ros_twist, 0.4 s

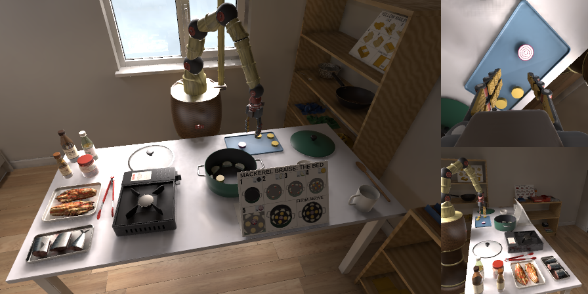R 390 319 110, 1 -1 -100, -74 -67 0, 63. Base. Camera 1608 -87 1022, -76 13 -63, 17 99 -1

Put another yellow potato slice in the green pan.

twist: {linear: {x: -0.148, y: 0.137, z: -0.066}, angular: {x: 0.00, y: 0.00, z: 0.00}}
gripper: {position: 0.063}
cmd_vel: {linear: {x: 0.000, y: 0.000}, angular: {z: 0.000}}
